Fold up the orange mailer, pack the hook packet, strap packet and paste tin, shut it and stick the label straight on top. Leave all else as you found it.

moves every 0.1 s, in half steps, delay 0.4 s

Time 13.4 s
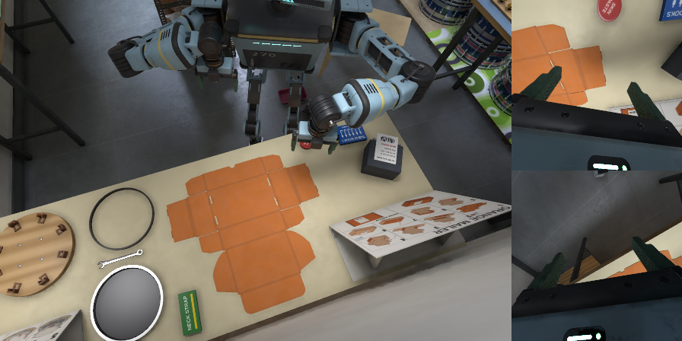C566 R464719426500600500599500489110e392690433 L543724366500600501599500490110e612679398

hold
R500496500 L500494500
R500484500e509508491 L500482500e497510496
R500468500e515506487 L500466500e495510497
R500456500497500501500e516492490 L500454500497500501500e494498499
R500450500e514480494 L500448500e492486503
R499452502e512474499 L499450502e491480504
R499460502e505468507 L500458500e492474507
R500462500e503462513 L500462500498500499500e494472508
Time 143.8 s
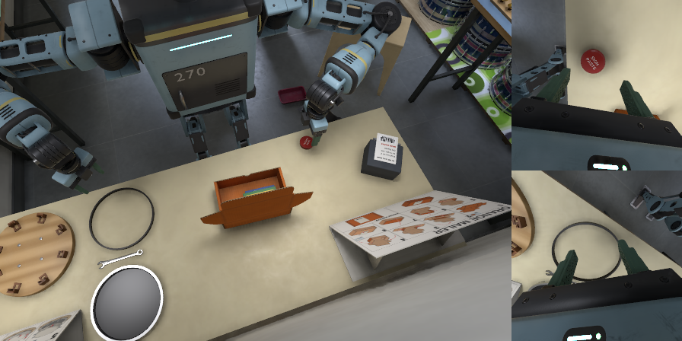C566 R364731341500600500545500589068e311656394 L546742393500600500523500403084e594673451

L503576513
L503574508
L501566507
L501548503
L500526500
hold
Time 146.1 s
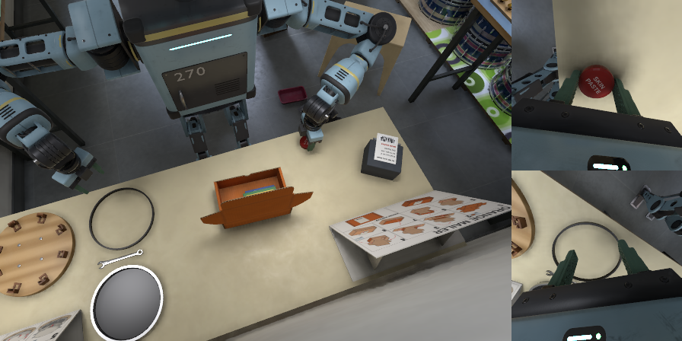C566 R364731341500600500546500589068e311656394 L547762395500600500523500403054e593679450

L491406487
L479420467
L461454440
L449486419e485522392
L442502411e473524384
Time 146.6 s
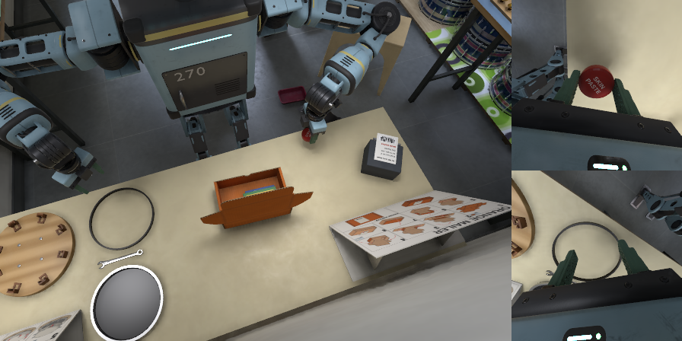C566 R364731341500600500546500589068e311656394 L546742395500600499524499403054e595671452

L442502411e465522391
L442500411
L441504412
L442502411
L444502411
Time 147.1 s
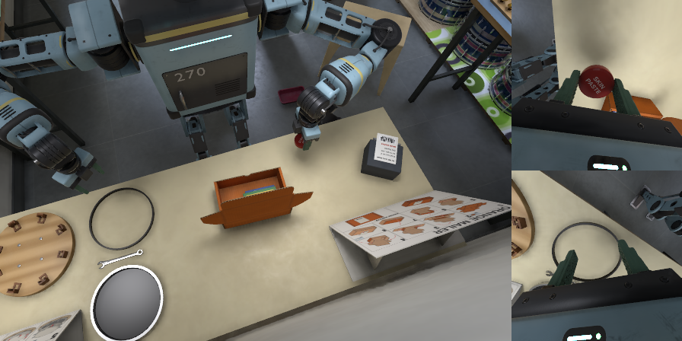C566 R364731341500600500546500589068e311656394 L535735376500600500523500403054e589676426

L448502420
L455502433
R500500500 L473500460
L491500487
hold
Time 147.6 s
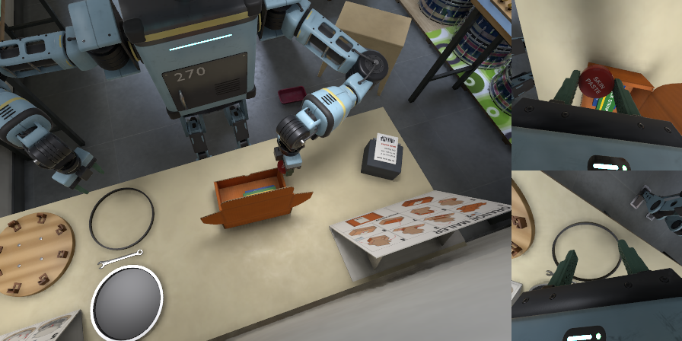C566 R364731341500600500546500589068e311656394 L519735352500600501523500403054e575680402

hold
hold
L466504487
L433506473
L408508465e431504441
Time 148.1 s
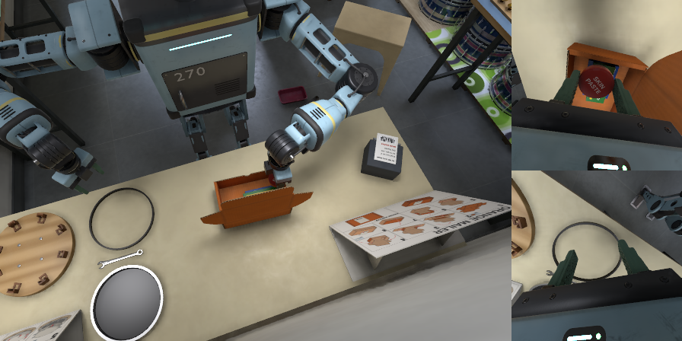C566 R364731341500600500546500589068e311656394 L515735345500600500523500403054e571681398

L399508461e420502440
L394510461499500502500e412506443
L398514462
L420538469
L445564477
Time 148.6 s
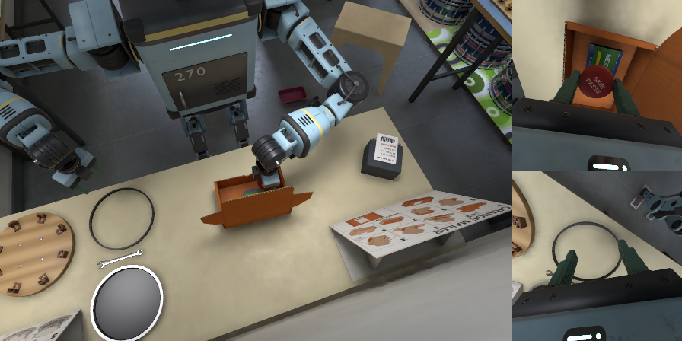C566 R364731341500600500546500589068e311656394 L500737340500600500523500403054e557682386

L472586488
L493590496
L503574499
L502550501500500500513
L502526501
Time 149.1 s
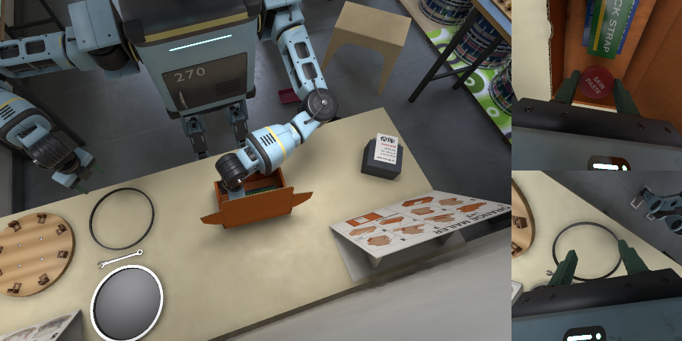C566 R364731341500600500546500589068e311656394 L479747331500600500523500403054e538688379

hold
hold
hold
hold
hold
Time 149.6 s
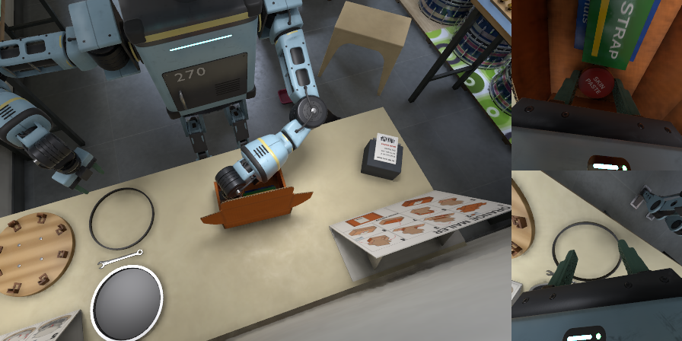C566 R364731341500600500546500589068e311656394 L478762331500600500524500403054e536694381

hold
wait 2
R538490492499492493468 L500468500
R576482482496484485500 L499434502e514466489
R598474478496482480500 L499410506e520454487
R606474477497480479500 L503404513500500500469e524454492
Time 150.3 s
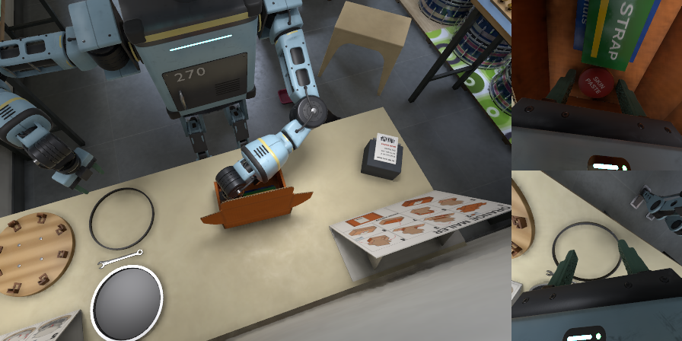C566 R364731341500600500546500589068e311656394 L479762331500600500524500403067e536694381

R610472477498478477500 L520406519499500506500
R610472477496478476500 L543418521498500513500
R609470479496480476500 L568436521497500519500
R609470479497480479500 L584448520495500524500
R610470477497480479500 L591454519494500526500
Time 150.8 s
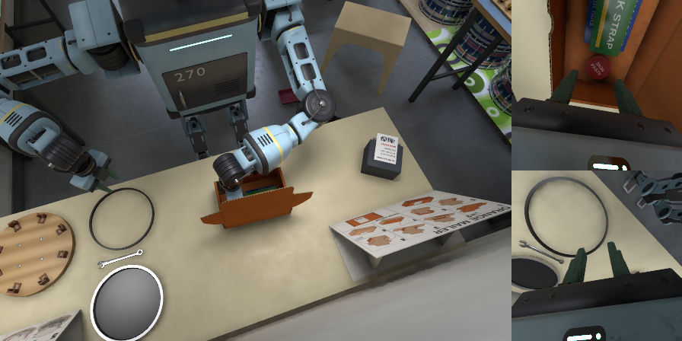C566 R389725336518598500529495595036e316660380 L480739333498600499524499403046e543684379

R607470478496480476500 L591456519495500524500
R607470478496480476500e551506438 L589454518496500525500
R607472478496478476500e555504438 L589454520496502527500
R606470471496478476500 L591454519494500526500
R599474462496478476500 L592458517495500524500
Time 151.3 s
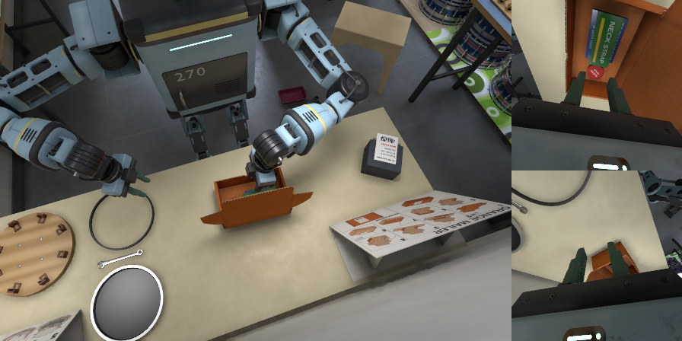C566 R418717330538592503510493599036e327664361 L501724339478597494524499403036e568681395

R581480440496478476500 L592456504494500526500
R561490419496478476500 L591464488495500529500e530488551
R539496414496482476500 L585478460495500529500
R524498425496486480500 L578486438494500526500
R511500456498492490500 L564496436494500521500
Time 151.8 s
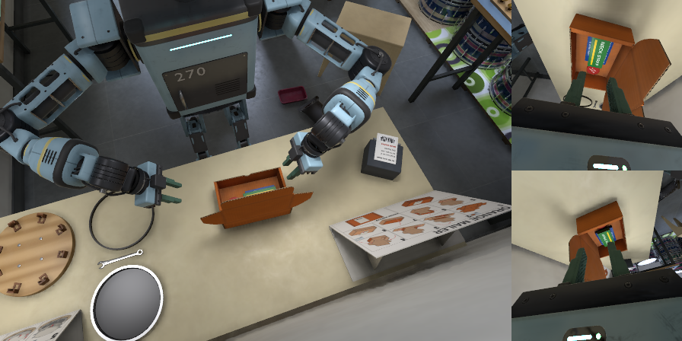C566 R445710320556582510488496599036e344667346 L526712343455589488524499403036e584679416

R503502486 L548500444496500518500
R498500499498500499500 L528502467497500510500
L508500488498500504500
hold
hold
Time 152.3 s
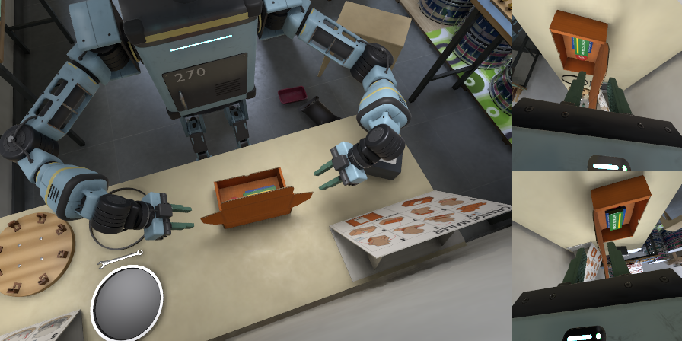C566 R452710305565574517476499597036e353672341 L545709329436575484524500403036e583680414

R521522504 L480524495
R538544508e526514488 L461546489
R547558510e531518487 L451556487
R544550506 L454548488
R526530506 L471530495
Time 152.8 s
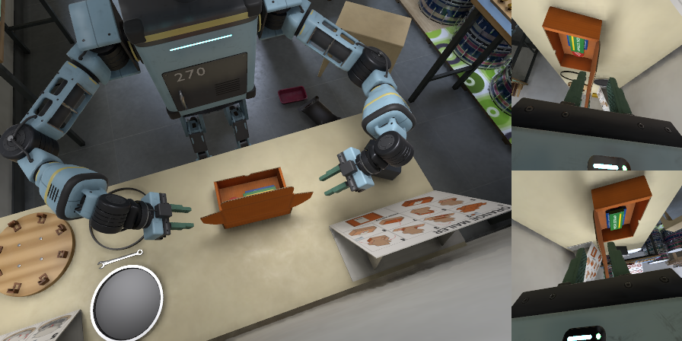C566 R453711306565574516476500597036e353672341 L545710328435574484524499403036e582681413

R508510502 L489510499
hold
R500502500500500500464 L500502500500500500464
R500500500
hold
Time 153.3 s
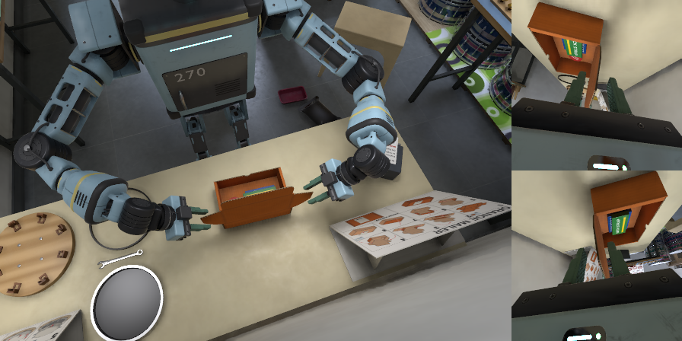C566 R461721307565574516476500597036e359676338 L536720325435574484524500403036e579686410

hold
hold
hold
hold
hold
